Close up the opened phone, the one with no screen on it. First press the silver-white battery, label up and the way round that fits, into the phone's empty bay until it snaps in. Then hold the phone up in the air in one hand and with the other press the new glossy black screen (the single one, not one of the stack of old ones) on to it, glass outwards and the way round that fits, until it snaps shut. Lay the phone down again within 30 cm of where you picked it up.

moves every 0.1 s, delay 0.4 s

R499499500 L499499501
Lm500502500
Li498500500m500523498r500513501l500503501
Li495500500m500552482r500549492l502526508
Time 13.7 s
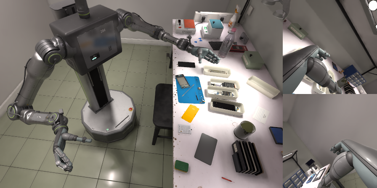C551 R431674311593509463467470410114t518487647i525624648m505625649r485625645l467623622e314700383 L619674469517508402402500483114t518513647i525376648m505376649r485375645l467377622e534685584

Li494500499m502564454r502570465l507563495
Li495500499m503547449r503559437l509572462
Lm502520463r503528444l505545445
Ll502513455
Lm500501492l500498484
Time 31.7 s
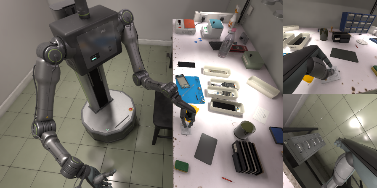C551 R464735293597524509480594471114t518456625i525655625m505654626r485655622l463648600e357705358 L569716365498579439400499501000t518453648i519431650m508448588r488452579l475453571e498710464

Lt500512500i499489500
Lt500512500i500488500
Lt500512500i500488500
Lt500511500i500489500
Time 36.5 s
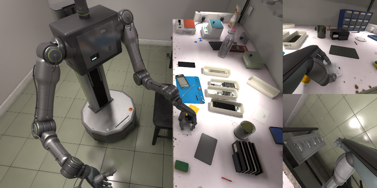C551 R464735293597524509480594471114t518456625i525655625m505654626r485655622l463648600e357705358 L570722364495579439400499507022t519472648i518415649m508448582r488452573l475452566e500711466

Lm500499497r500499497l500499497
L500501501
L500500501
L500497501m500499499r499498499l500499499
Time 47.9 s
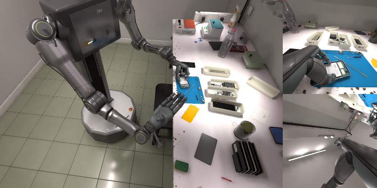C551 R536646352522403495572513569114t518456625i525655625m505654626r485655622l463648600e433679384 L581719469512579439402499480023t518471648i518414649m508446574r488449567l474450560e493694560

Lt501486497i501514497
Lt501483496i501517496
L499499500t502481496i502518496
L499500500t502480495i502519495
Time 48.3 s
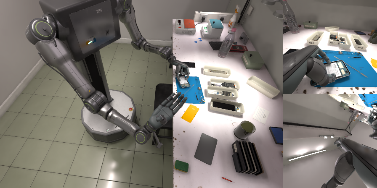C551 R536646352522403495572513569114t518456625i525655625m505654626r485655622l463648600e433679384 L581719469511579439402499480023t518471648i519414649m508446574r488449567l474450560e493694560

L499502500
L499503500t501486497i501513497
L499504500t501492499i501508499
L499504500
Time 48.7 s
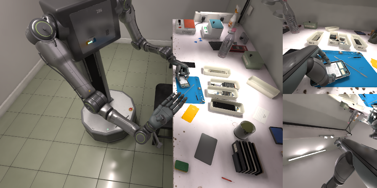C551 R536646352522403495572513569114t518456625i525655625m505654626r485655622l463648600e433679384 L581719469511579439402499480023t517471648i518415649m508446574r488449567l474450560e493694560

L499504500
Lt501492498
L499501500t501495499i501505499m500501503r500501502l501502502
Lt501501500i500501500m500502509r500501505l501502503
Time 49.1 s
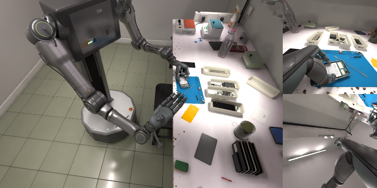C551 R536646352522403495572513569114t518456625i525655625m505654626r485655622l463648600e433679384 L582720469511579439402499480023t517471648i518415649m508446574r488449567l474450560e492695560

Lt501505500i500497500m500500510r500504508l502504507
Lt500506500m500501511r500502509l501502508
Li500496500
Lt499505500i499496500m500500503r500500502
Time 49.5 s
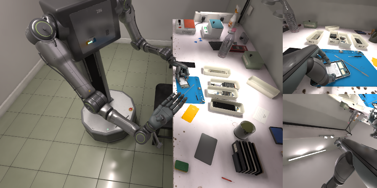C551 R536646352522403495572513569114t518456625i525655625m505654626r485655622l463648600e433679384 L582721469511579439402499480023t518471648i518415649m508447576r488449568l474451561e492695560

Lt499505500m500500501r500500502l500500502
Lt499506500i499496500
hold
Lt499507501i499495501
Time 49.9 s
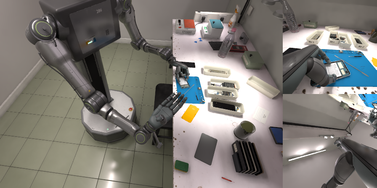C551 R536646352522403495572513569114t518456625i525655625m505654626r485655622l463648600e433679384 L582721469511579439402499480025t518474647i518413649m508448588r488452578l475454571e492695560

L499498501t499507501
L499496501
L499493500t499508501i499495500
L499491500t499508501i499494500
L499491500t499509500i499491499
Lt500505500i500493500
L499495500500501500500t501502500i501497500
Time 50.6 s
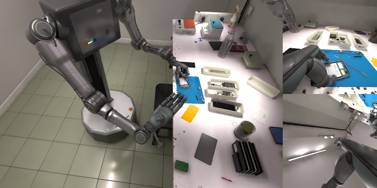C551 R536646352522403495572513569114t518456625i525655625m505654626r485655622l463648600e433679384 L582721469512579439402499480028t518476648i518412649m508449588r488452579l475454571e493695560

L499497499
L500498499500502500500
hold
L499501500
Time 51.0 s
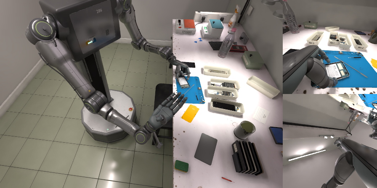C551 R536646352522403495572513569114t518456625i525655625m505654626r485655622l463648600e433679384 L582719469511579439402499480043t517486648i517402649m508448588r488452579l475454571e494694560

L499503500
L498506500
L499508500
L499507500
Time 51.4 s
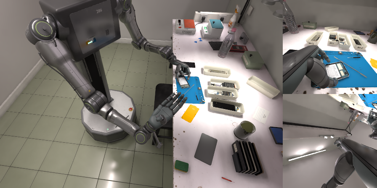C551 R536646352522403495572513569114t518456625i525655625m505654626r485655622l463648600e433679384 L582718469510579439402499482042t518486649i518403649m508448588r488452579l475454571e494694561

L499506500
hold
hold
hold
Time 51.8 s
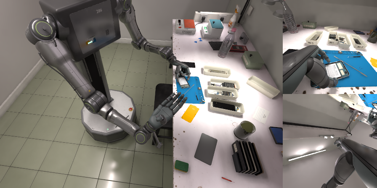C551 R536646352522403495572513569114t518456625i525655625m505654626r485655622l463648600e433679384 L582721469510579439402499482042t518486649i518403649m508448588r488452579l475454571e493694560

Li500501500
Lt500497499i500503500
Lt499492499i500507500m500500498r500500498l500500498
Lm500500497r500500496l500500497
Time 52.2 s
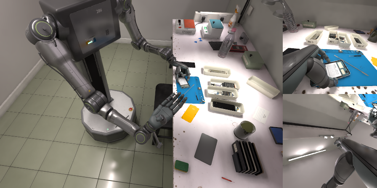C551 R536646352522403495572513569114t518456625i525655625m505654626r485655622l463648600e433679384 L582722469510579439402499482042t519485648i518403649m508448588r488452579l475454571e493694560

L499497500t499493500i500507500m500500496
L499494500t500493499i501508499m500500497r500499497l500499498
L499488500t500493499i501509499m500500497l500499498
L499483499t500492499i500508499r500499498
L499479499i500509499m500500498r500500498l501499498
L498480500t501490499i501510499m500499498r500500498
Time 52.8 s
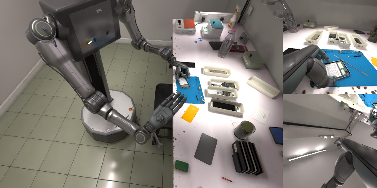C551 R536646352522403495572513569114t518456625i525655625m505654626r485655622l463648600e433679384 L582721469510579439402499482032t518479648i519409649m508448584r488451574l474453567e493694560

L498485500t501489498i501511498m500499498
Lt501487498i501512498m500500498r500499498l500500499
L499495500t501486498i501513498m500500498l500500499
Lt501485498i501514498l500500499
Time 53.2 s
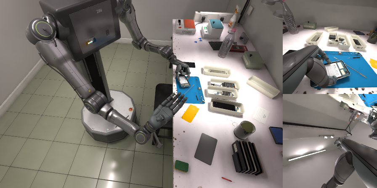C551 R536646352522403495572513569114t518456625i525655625m505654626r485655622l463648600e433679384 L582716468510579439402499482032t518479648i518410649m508448581r488451572l475452565e495693561

Lt501484497i501515497m500500498r500500499l500499499
Lt502483497i502516497r500500498l500499499
L499497500t502482497i502518497m500500498l500499499
L499493500
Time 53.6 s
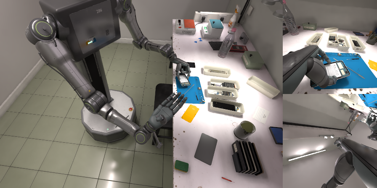C551 R536646352522403495572513569114t518456625i525655625m505654626r485655622l463648600e433679384 L582714468510579439402499482032t517479648i518410649m508448579r488450571l474452564e496693562

L499486499500501499500t502480496i502520496m500499499r499499499l501500499
L498478497500502500500
L498470492500504500500t502478495i502522495m500499499r500499498l500500498
L497461485500506501500
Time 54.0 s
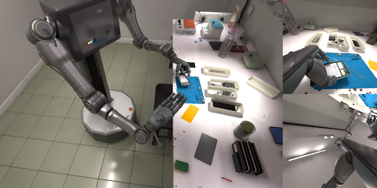C551 R536646352522403495572513569114t518456625i525655625m505654626r485655622l463648600e433679384 L582714468510579439402499482032t518478648i518410649m508448577r488450569l474451563e497693562

L496454478499509502500
L495448470499512503500t502477495m500500498
L494444463499515503500
L494443456499518504500
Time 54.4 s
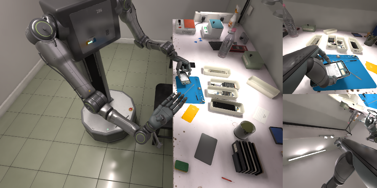C551 R536646352522403495572513569114t518456625i525655625m505654626r485655622l463648600e433679384 L581707467508579439401499485032t518478648i519410649m508447576r488449568l474451561e502691562

L493443451499521504500
L493444447499522505500
L492444446499523505500
L492444445499523505500
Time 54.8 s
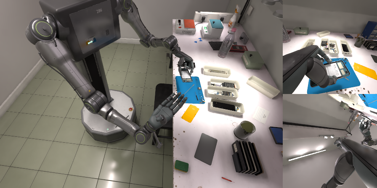C551 R536646352522403495572513569114t518456625i525655625m505654626r485655622l463648600e433679384 L580691456497578438400495499032t518478648i519410649m508447574r488449567l474451561e516687557

L491444445499523504500
L491444445498523504500
L491445444498523505500
L492445444498522505500
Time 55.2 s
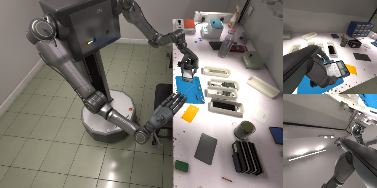C551 R536646352522403495572513569114t518456625i525655625m505654626r485655622l463648600e433679384 L577674440479577440403490522032t518478648i519410649m508447574r488449567l474451561e534680543

L491445444499522505500
L490446444499521504500
L487450443499520504500
L483456442499518503500
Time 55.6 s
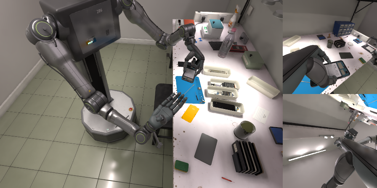C551 R536646352522403495572513569114t518456625i525655625m505654626r485655622l463648600e433679384 L574656421459574447413485547032t518478648i519410649m508447574r488449567l474451561e547670524

L479463441499515503500
L474471440499511502500
L469479439499508501500
L464488438499505501500
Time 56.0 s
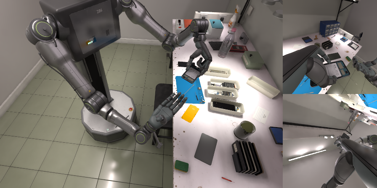C551 R536646352522403495572512569114t518456625i525655625m505654626r485655622l463648600e433679384 L570643406446572456425482563032t518478648i519410649m508447574r488449567l474451561e554660502

L460494436
L458498436
L457499437
L459500441
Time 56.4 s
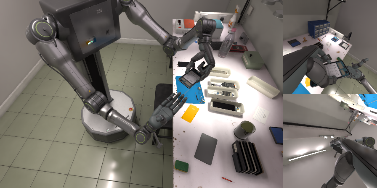C551 R536646352522403495572512569114t518456625i525655625m505654626r485655622l463648600e433679384 L562636387440570462432481571032t518478648i519410649m508447574r488449567l474451561e550654481

L463500447
L468501455
L474500463
L481500473
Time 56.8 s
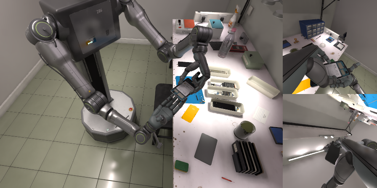C551 R536646352522403495572512569114t518456625i525655625m505654626r485655622l463648600e433679384 L549635367439570462433481572032t518478648i519410649m508447574r488449567l474451561e538653462

L487499482
L492499490
hold
hold
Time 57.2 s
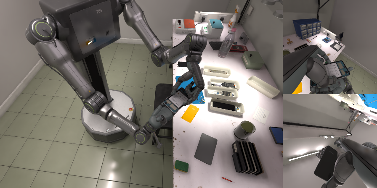C551 R536646352522403495572512569114t518456625i525655625m505654626r485655622l463648600e433679384 L541636354439570462433481572032t518478648i519410649m508447574r488449567l474451561e529652452

hold
hold
hold
hold
